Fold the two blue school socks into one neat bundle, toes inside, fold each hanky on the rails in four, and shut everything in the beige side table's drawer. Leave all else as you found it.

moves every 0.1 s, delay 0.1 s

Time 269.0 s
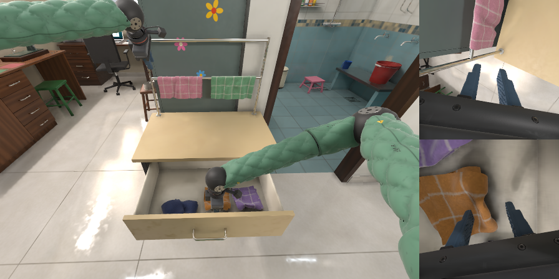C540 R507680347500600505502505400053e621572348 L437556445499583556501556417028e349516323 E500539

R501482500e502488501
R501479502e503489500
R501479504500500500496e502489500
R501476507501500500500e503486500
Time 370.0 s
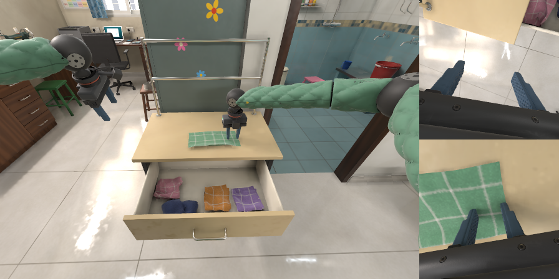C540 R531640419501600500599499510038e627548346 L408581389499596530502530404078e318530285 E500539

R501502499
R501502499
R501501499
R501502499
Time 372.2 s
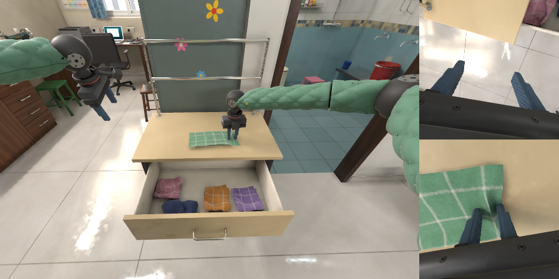C540 R530641420500600500600500510025e627549346 L408581389499596530502530404078e318530285 E500539

hold
R499502498500500500495
R498502498
R498502498500500500496
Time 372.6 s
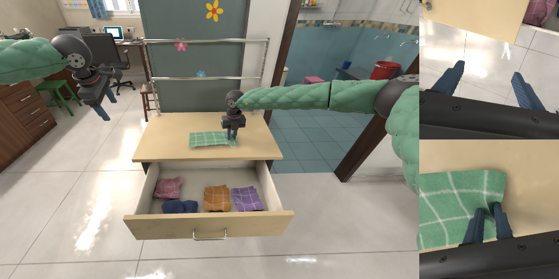C540 R529641419501600500600499510018e626549347 L408581389499596530502530404078e318530285 E500539

R498502498
R499501499500500501496
R498502499
R498502498500500500497
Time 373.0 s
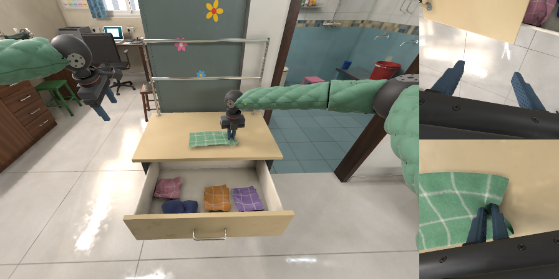C540 R528641419500600500600500510010e626549347 L408581389499596530502530404078e318530285 E500539

hold
R499502498500500500497
R499502498
R498502498
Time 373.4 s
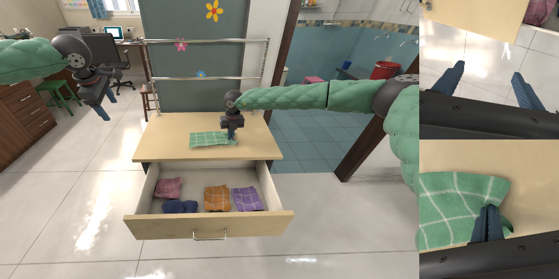C540 R528641419501600500600499510002e625549347 L408581389499596530502530404078e318530285 E500539

R498502498
hold
R499502499
hold
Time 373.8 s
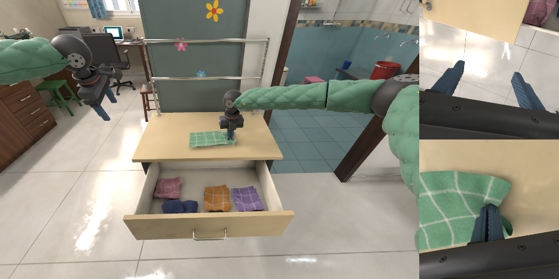C540 R527641419501600500600499510002e625549347 L408581389499596530502530404078e318530285 E500539

hold
R501502498
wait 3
R501501498
R500499498
R499497498
R498492499500500501500
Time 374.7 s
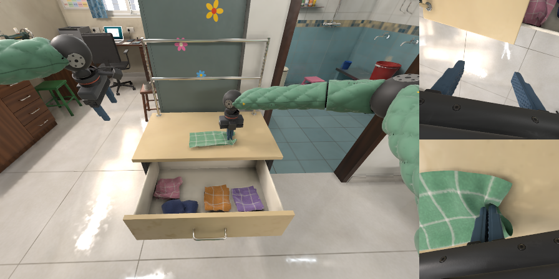C540 R526641419501600500600499510002e625549347 L408581389499596530502530404078e318530285 E500539

R498487499
R497485499
R495485498
R493484499500500498500
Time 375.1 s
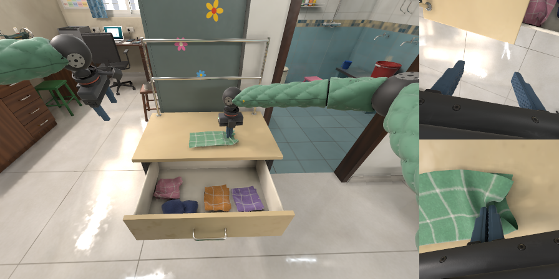C540 R525636419500600500600500510002e625547347 L408581389499596530502530404078e318530285 E500539

R491484499500500497500
R490485499500500497500
R490486499500500497500
R490486499501500497500
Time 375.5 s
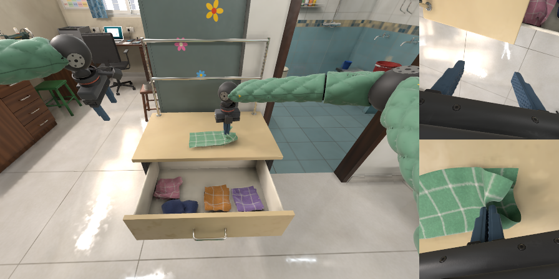C540 R521630419504600500599496510002e620543349 L408581389499596530502530404078e318530285 E500539

R489487498501500497500
R489488498501500497500
R489488499500500496500
R489489499500500495500
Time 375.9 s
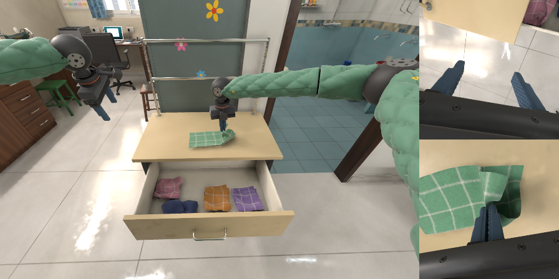C540 R516625419509600501599491509002e615539351 L408581389499596530502530404078e318530285 E500539

R488489499501500494500e472490510
R489490499501501493500e473492509
R488490499501501493500e472494509
R489492498501500494500
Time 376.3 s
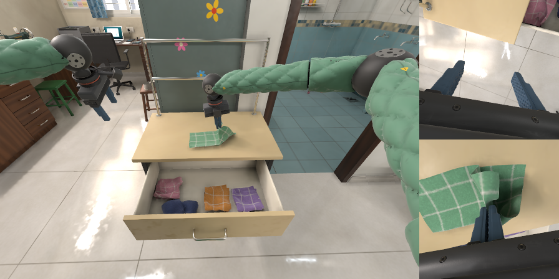C540 R511622419518598501598482509002e606535354 L408581389499596530502530404078e318530285 E500539

R490492498501500495500
R493495499500500497500
R495496499500500498500
hold
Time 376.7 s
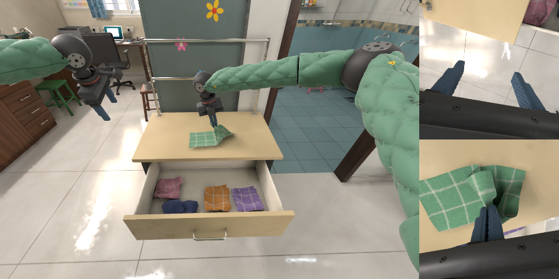C540 R507619419523597502597476509002e600533356 L409581389499596530502530404078e318530285 E500539

R500498499
hold
hold
hold
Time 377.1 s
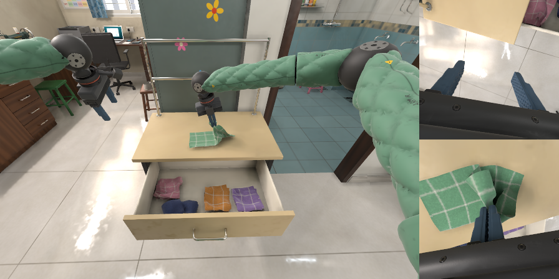C540 R507619419524597502597476508002e600532356 L409581389499596530502530404078e318530285 E500539

hold
hold
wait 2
R503499499
R505499500500500501500
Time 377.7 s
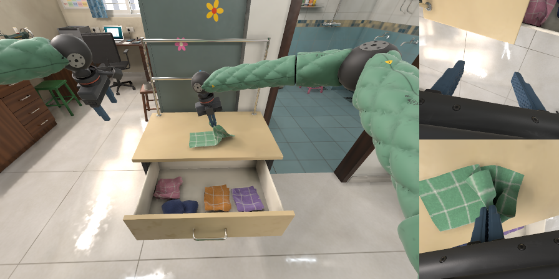C540 R507619419524597502597476508002e600532356 L409581389499596530502530404078e318530285 E500539

R508501501500500503500
R510502501500500504500
R513503501500500504500
R513503501499500504500
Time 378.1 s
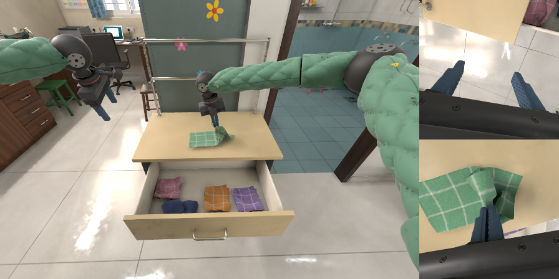C540 R510620420520598502598480508002e605534354 L409581389499596530502530404078e318530285 E500539

R514505501499500505500
R513506502500499505500
R513506502500499505500
R513506501500500505500
